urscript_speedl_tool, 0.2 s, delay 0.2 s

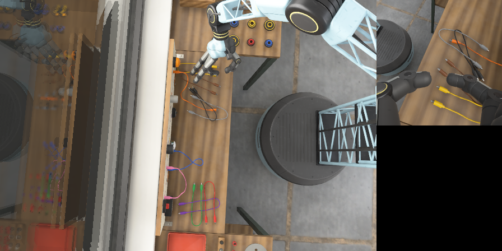R 156 1356 350, 10 76 -64, -97 -7 -23, 24, tips 0 -25 158, 30 124 157, 0 22 160, -30 124 157. Base. Camera 1467, 1 100 9, 100 -1 0

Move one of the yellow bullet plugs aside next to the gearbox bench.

speedl(in_tool([-0.091, -0.007, -0.016, 0.45, 0.01, -0.56]), a=5)
rq_move(214)
set_thumb([0.000, 0.000, 0.000])
set_index([0.000, 0.000, 0.000])
set_middle([0.000, 0.000, 0.000])
set_ring([0.000, 0.000, 0.000])
set_base([0.000, 0.000, 0.00])
